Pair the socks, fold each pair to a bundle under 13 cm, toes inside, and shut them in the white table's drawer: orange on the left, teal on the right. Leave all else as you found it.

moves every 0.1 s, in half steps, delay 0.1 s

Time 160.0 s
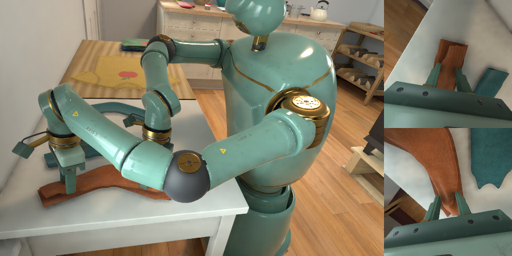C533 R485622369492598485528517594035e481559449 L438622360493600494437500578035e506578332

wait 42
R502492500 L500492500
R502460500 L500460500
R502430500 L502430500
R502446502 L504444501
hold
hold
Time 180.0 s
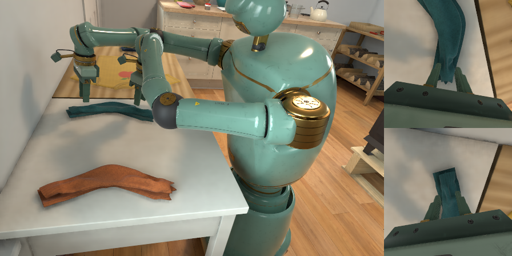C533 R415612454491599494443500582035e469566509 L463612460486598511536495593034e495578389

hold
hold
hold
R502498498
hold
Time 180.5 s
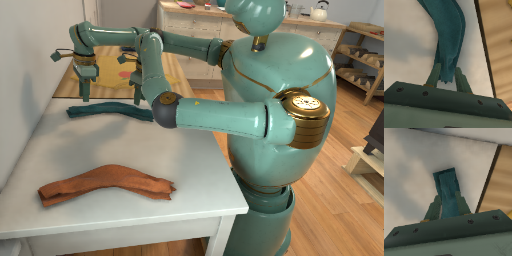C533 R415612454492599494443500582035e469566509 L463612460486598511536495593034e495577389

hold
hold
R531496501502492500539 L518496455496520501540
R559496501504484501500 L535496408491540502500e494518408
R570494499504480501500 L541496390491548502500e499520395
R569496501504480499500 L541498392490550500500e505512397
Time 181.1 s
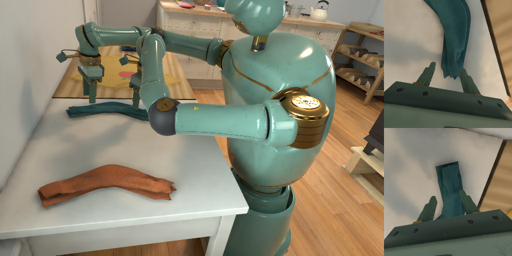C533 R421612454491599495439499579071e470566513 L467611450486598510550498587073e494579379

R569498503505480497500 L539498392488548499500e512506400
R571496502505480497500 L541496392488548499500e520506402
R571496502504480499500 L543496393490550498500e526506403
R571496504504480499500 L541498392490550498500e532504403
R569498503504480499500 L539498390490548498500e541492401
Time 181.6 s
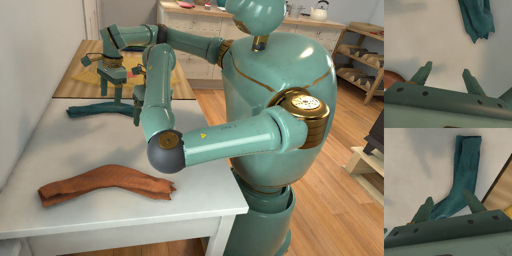C533 R440611454492600497425496566074e473564522 L478611421488599508583505555074e498583351

R569496501505482497500 L541496390490548500500e549480400
R571496502505480497500 L543496393490548500500e559482405
R569496503505480497500 L541496392490548498500e568486409
R569496503505482497500 L541496392491548496500e575488413
R569496501504480499500 L541496390491550496500e585486417
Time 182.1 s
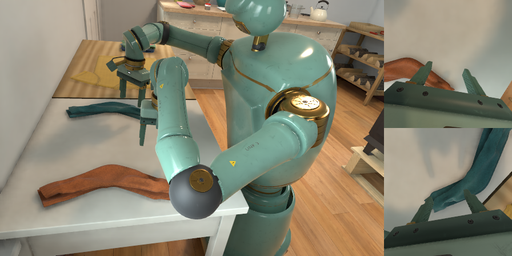C533 R458610455493600500414494551074e475562526 L488610391491599505599509512074e513581324

R571498502504480499500 L541496390492550498500e595488423
R565498502505482497500 L539496400492546498500e595486435
R541498501505488497500 L524498438495528497500e560488462
R514498501 L509500477
hold
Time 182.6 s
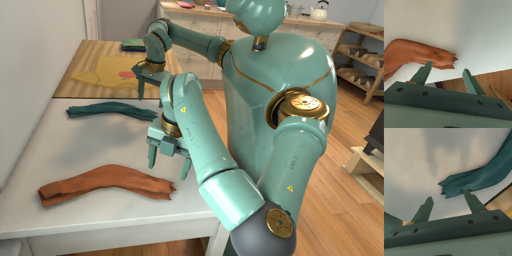C533 R475609455494600502407493536074e475560526 L498609366494600503596507472074e535578306

hold
R499526504500498500500 L496526499500502502500
R494554507 L490554498
R492558506498498500500 L490556498500502500500
R495546505 L494546499
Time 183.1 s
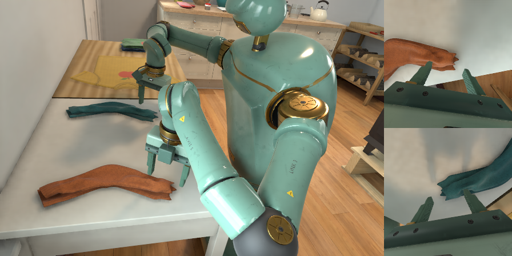C533 R474616456494600503406494535074e475564527 L496616365494600502595506470074e537583306

R499536504500498502500 L498536500
R502530502 L500530498
R502516500 L500516498
R500504500 L502504500
hold
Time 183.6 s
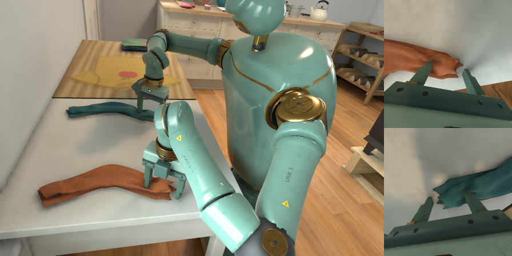C533 R473625457494600502406493534074e476571528 L495625365494600502595506470074e539589307

hold
R500504500500500500460 L500502500500500500460
R500504500500500500460 L500502500500500500460
R500504500500500500460 L500502500500500500460
L502502500500500500490
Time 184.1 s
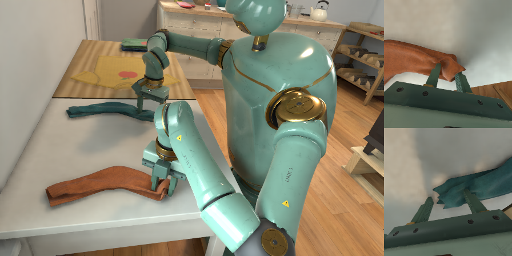C533 R473625456494600502406494533074e476571528 L495625365494600502595507470023e539589307

L502504500500500498490
R502502498500500498490 L502504500500500498490
R504504499500500498490 L502504500500500498493
R502504500500502498490 L502504500498500500493
R502504500498502498490
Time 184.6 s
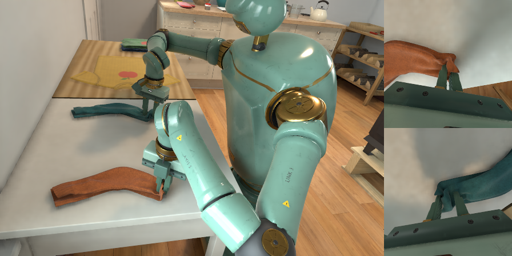C533 R473624456493600502406492534025e475571528 L495624365494600502595507470006e539589307

R502506500498500498490 L502504500500500498500
R502506500500500498490
R502506500500500498492
R504506501500500498493
hold
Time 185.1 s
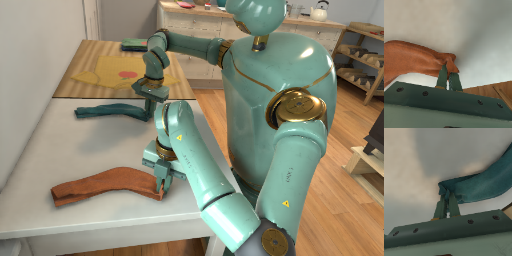C533 R473624456493600502406493534007e476571528 L495624365494600502595507470006e539589307

hold
R502506500
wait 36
R496486501500498492500 L496486501499498494500
R487466501499494487500 L487466501498496489500
R479456503499492487500 L479456501499494487500
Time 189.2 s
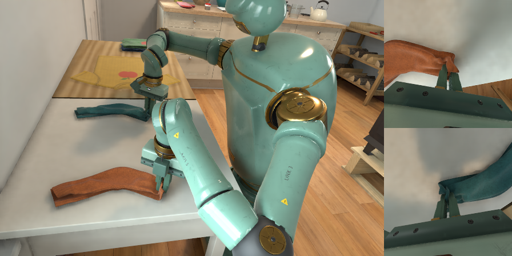C533 R472622456496600502406496533006e476570528 L494622365496600502596504471006e537588307

R476456505499492485500 L475456502499492485500
R469458503499490485500 L469458503499488485500
R460462503499486485500 L460462503499486485500
R454468506502484484500 L454466502502484484500
R449472507502484482500 L450472505502484482500e459450528
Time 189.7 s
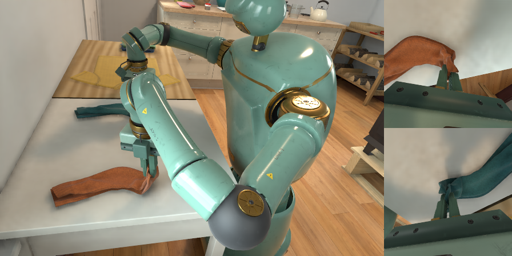C533 R463611458510599501403510523006e475564527 L485611366510599502598490481006e526576311

R445480506500482482500 L446482504500482482500e455450535
R443490508498482481500 L444488504498482481500
R443500506498482481500 L444498504498482481500
R444506504498482483500 L444506502500482484500
R444516502499484485500 L447514500499482485500
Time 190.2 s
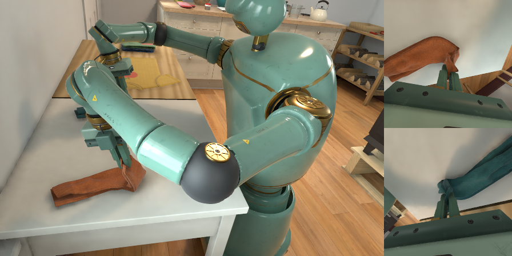C533 R448608459529596503404529506006e472562519 L470608367529596505596471497006e514565322

R447524500499486487500 L447522498497484487500
R451532499498486489500 L449530497496488491500
R451534497497488493500 L454536496495490493500
R456534496497490495500 L460536495497490493500
R464532496499492496524 L466532496497492495524
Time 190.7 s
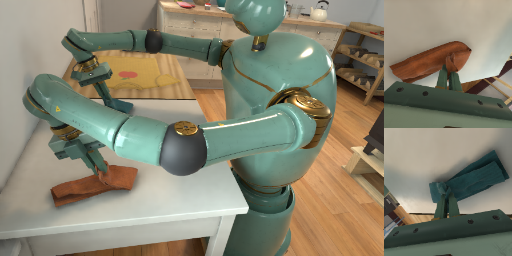C533 R433615459539592505408540493006e468567504 L456615366539592507591460511006e503566336

R482522498 L480520498
hold
hold
R498496500499500504520 L500498500499500504520
R482484498497500514500 L484486498497500514500
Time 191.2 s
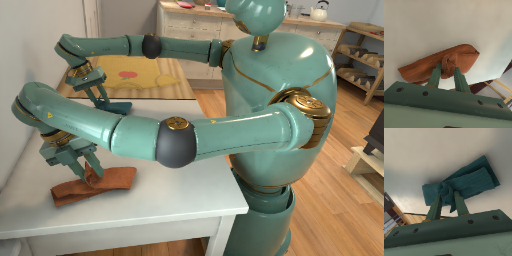C533 R430619459540591506409541490045e467569496 L452618365540591507590460513044e500568343

R472468498496500526500e500496518 L472468496497500524500
R480458498497502532500 L480458498495502530500
R494458501497504532500 L494460501495504532500
R515464505497506530500 L515466505497506530500
R539472511498508528500 L536472512498508528500
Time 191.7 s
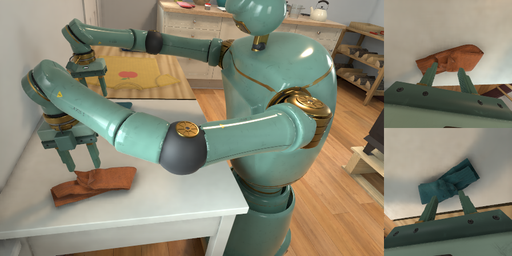C533 R425610458517599503402517491050e468568504 L448610365517599503598483513050e503566336

R560480516498512528500 L560480518498512528500e548514433
R575488521498514528500 L575488523498514528500
R583492523498516526500 L583494525498516528500
R581494521499516524500 L581496524499516524500
R555498512499510514500 L552498516499510514500
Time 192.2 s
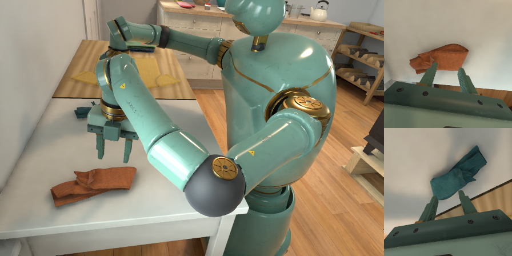C533 R443606463488599501401488503050e475567527 L466606370488599500599512500050e516569319

hold
hold
hold
R507530497500502498500 L506532499500502498500
R512562494500504500500 L509564498500506498500
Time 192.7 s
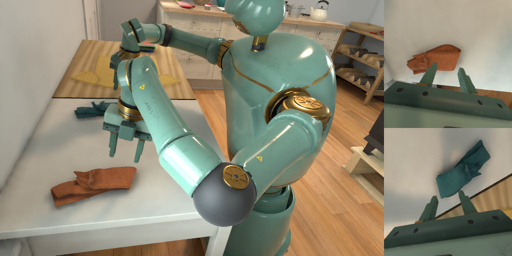C533 R448606464484599501401484507050e477566532 L470606372484599500599516497050e520569315

R510572494500504500500 L507570495500506500500
R507560495500504500500 L507558497
R506546499e504536499 L506546499500502500500
R502534500 L502536500e508532502
R502518500 L502518500e503522503
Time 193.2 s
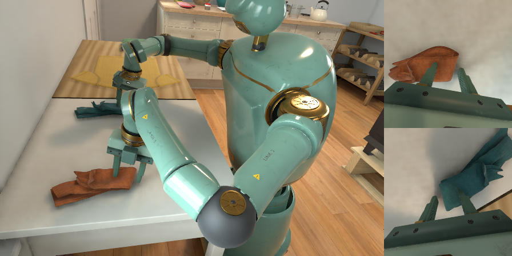C533 R450623463485599502402485510050e478576531 L471623371485599501599515494050e523581314

R502506500 L502506500e502510498
hold
hold
hold
R502502500500500500460 L500502500500500500460
R502502500500500500460 L500502500500500500460
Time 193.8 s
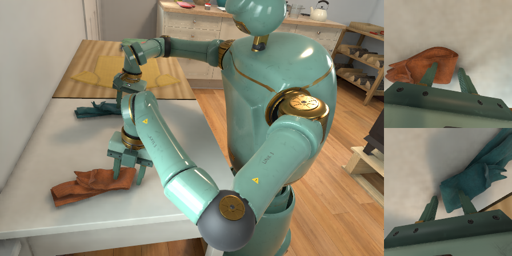C533 R450624463485599502402485510047e478578531 L471624371485599501599515494050e523583315

R500502500500500500467 L500502500500500500460
L504502501500500500493
hold
hold
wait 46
R527498508498500489500 L524498512500500490500
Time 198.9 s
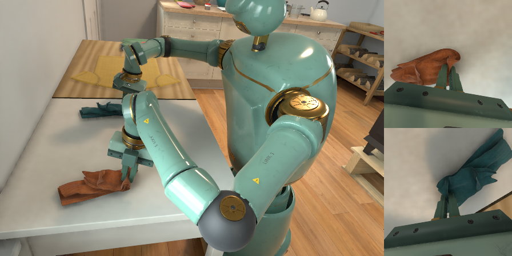C533 R449624463484599502402484510006e478578531 L471624371484599501599516494007e523583315

R548490515498500481500 L545490520498500481500
R547482519499498479500 L545482520498498481500
R534476514500496482500 L534474514500496484500
R515468505501492486500 L515468505501490486500
R498462500501488488500 L498462500501486486500
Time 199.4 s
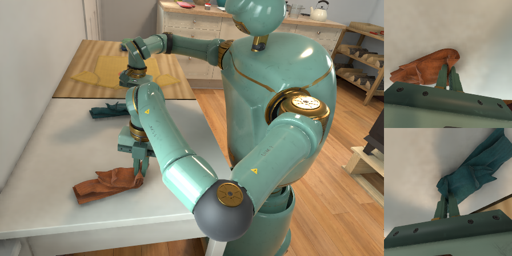C533 R458621466497600500400497508006e480574535 L480620375496600500600504495007e521577315

R481458494501482486500 L481456492502480484500
R470458489502476482500 L468456487502476482500
R460462485503472478500 L459462480505470479500
R455470484503468476500 L453470479505466477500
R451480481506466475500 L450480476508462475500
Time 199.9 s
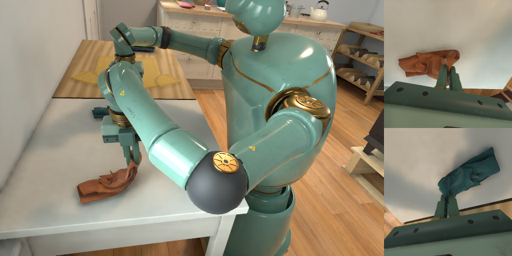C533 R452610464513599502401513489006e475567528 L474610372513599504598487516007e516566319

R447490480507466477500e472472416 L450490476507462477500
R447504480507466479500e477472413 L448502474507464479500
R449514482506466483500e483480412 L448514476506464483500
R450524485507470489500e488496415 L452526479505468489500
R455530484505476495500e491514420 L457532480504474493500
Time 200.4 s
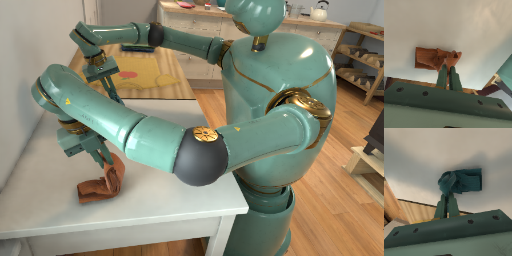C533 R438609459533593515415536461006e468560505 L459608366530593518581464546007e509562328

R462534485503480497500 L463536481503480495500
R471534491503486497524 L470534487502486498523
R484522496 L485522495500492500500
hold
R502500500500498502500 L502500500
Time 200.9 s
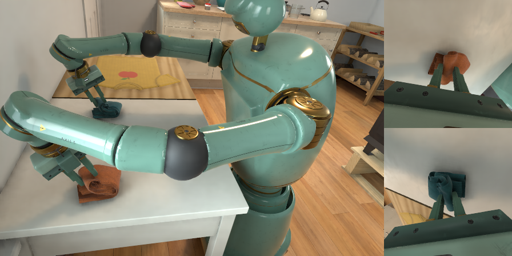C533 R428617456535591522424541449030e467565488 L450616362532591527570459558030e504567335

R500498500500498502500 L498498498
R489486493496500507500 L490486491494500507500
R478472487491500514500 L481472485489500514500
R478462487487500520500 L481460485486500517500
R482458488485500521500 L482458488483500519500
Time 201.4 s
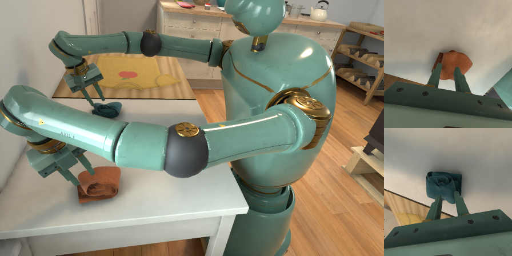C533 R426614454529594520423535447030e467564488 L447614360527594522572465560030e504565335

R486454491484500523500 L486456489483500523500
R489456493484500523500 L492456492483500523500
R495472497490500516500 L497470495489500514500
R500490500
hold
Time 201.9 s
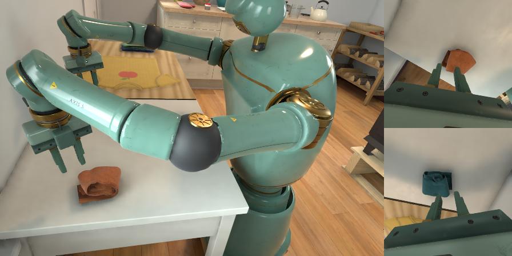C533 R422603452510599508418513444030e468561498 L444603357509599508576487563030e507559331

hold
hold
L502498502
hold
hold
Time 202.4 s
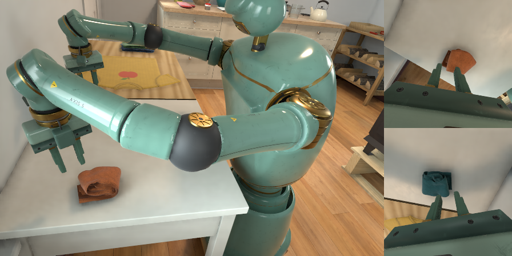C533 R422603452510599507418512444030e468561498 L444603357510599508576487563030e507559331

B497500500
B490499500
B480499500
B470499500
B461500500
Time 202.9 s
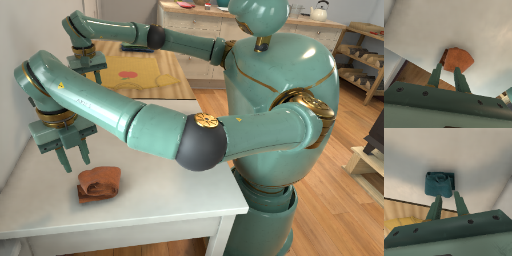C533 R426604453510599508418513444030e472561499 L448604359510599508576487563030e511559332

B453499500
B446498500
B440499500
B436499500
B434498501
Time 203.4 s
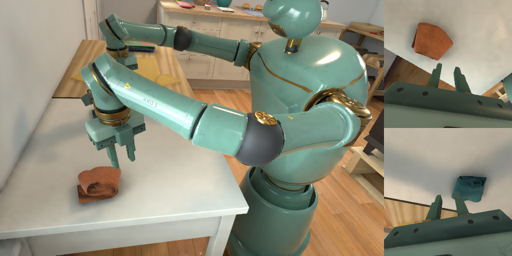C533 R453604460510599507418513444030e498561506 L474603365510599508576487563030e538559339

B433498501
B434498500
B437498500
B441499500
B447499500
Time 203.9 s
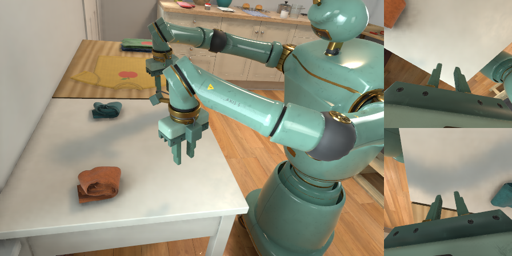C533 R488603468510599508418512444030e533561514 L510603374510599508576487563030e573559347

B454499500
B462499500
B471499500
B481499500
B491500500
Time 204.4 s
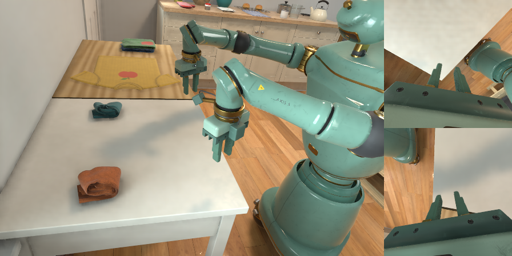C533 R511603474510599507418512444030e556561520 L533603379509599508576487563030e596559353

hold
hold
hold
hold
R527514473497506514504
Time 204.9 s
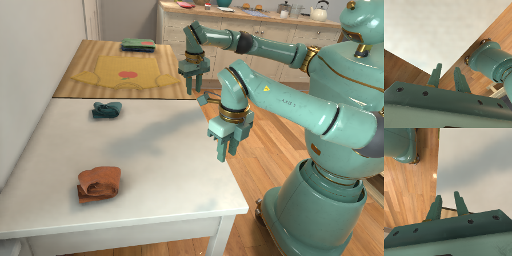C533 R513603474510599508418513444030e558561520 L535603380510599508576487563030e598559353

R549530446492514527500
R559534440489518532500
R559534440489518530500
R559534440489516530500
R559534438487516530500
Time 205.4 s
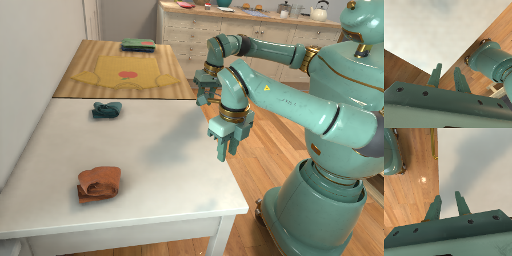C533 R524611462488599501412490454034e559566527 L535603380510599508576487563030e598559353

R561534438485516529500
R559534438485514529500
R559536440484514527500
R556538443484514525500e499530452
R547544449486512524500
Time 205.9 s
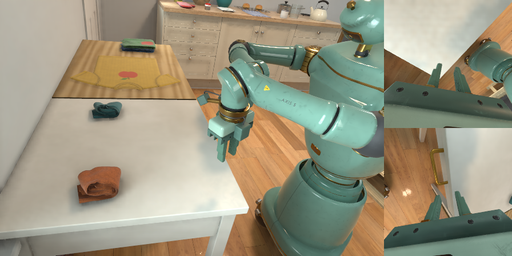C533 R540621444460591493413459471034e558571521 L535603380510599508576487563030e598559353

R535552457487510520500
R517564469491506512500
R502570482494502507500
R497546493
R500516500500500502500
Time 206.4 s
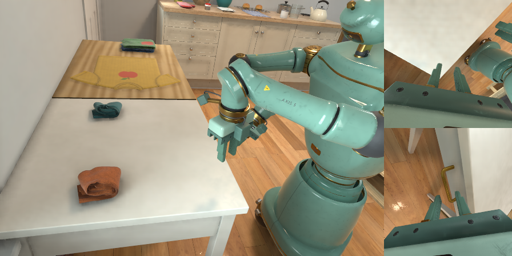C533 R547636434445583488419444482034e559583510 L535603380510599508576487563030e598559353

hold
hold
R486518499
R474536498
R472540498
